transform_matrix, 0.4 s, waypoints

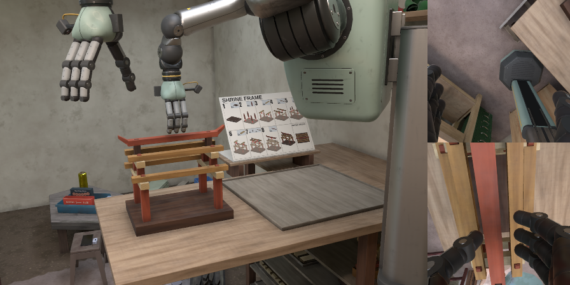R 596 -147 307, -2 3 -100, -75 66 3, 36, tips 0 -28 145, 23 26 147, 0 26 147, -23 26 147. L 429 317 485, 0 0 -100, 0 -100 0, 126, tips 0 76 145, 23 -74 147, 0 -74 147, -23 -74 147. Base. Camera -117 880 559, 47 -85 -24, -88 -48 -3
right matrix: -0.662 -0.749 -0.017 0.596 -0.749 0.662 0.027 -0.147 -0.009 0.030 -1.000 0.307; gripper: 0.036; thumb: 0.000 -0.028 0.145; index: 0.023 0.026 0.147; middle: 0.000 0.026 0.147; ring: -0.023 0.026 0.147
left matrix: 1.000 0.000 -0.003 0.429 0.000 -1.000 -0.001 0.317 -0.003 0.001 -1.000 0.485; gripper: 0.126; thumb: 0.000 0.076 0.145; index: 0.023 -0.074 0.147; middle: 0.000 -0.074 0.147; ring: -0.023 -0.074 0.147
base: 0.000 0.000 0.000

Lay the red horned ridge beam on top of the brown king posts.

right matrix: -0.654 -0.756 -0.018 0.525 -0.756 0.654 0.026 -0.126 -0.008 0.030 -1.000 0.340; gripper: 0.051; thumb: 0.000 -0.036 0.145; index: 0.023 0.034 0.147; middle: 0.000 0.035 0.147; ring: -0.023 0.034 0.147
left matrix: 1.000 0.000 -0.001 0.429 0.000 -1.000 -0.001 0.317 -0.001 0.001 -1.000 0.485
